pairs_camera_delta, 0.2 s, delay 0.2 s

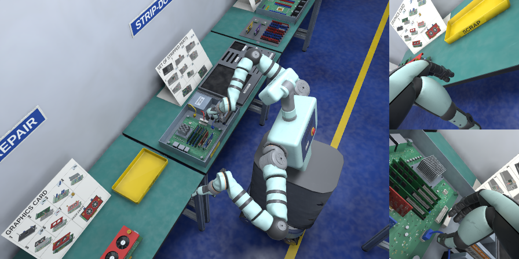R 98 -54 1794, 6 59 81, -87 -37 34, 32, tips 13 16 105, 18 62 105, 3 61 105. L 45 321 1501, 6 59 80, 100 -7 -3, 81, tips 13 10 103, 18 -89 104, 3 -90 105. Base. Camera 1511, -6 -59 -80

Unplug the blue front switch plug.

R: position x=+4 y=+25 z=+26 rotation rx=-0.1 ry=+0.0 rz=-0.1 grip=-7 thumb thumb_x=+0 thumb_y=+3 thumb_z=+0 index index_x=+0 index_y=-3 index_z=+0 middle middle_x=+0 middle_y=-2 middle_z=+0 | L: position x=+0 y=-1 z=+1 | base forward=+0 left=+0 turn_left=+0.0
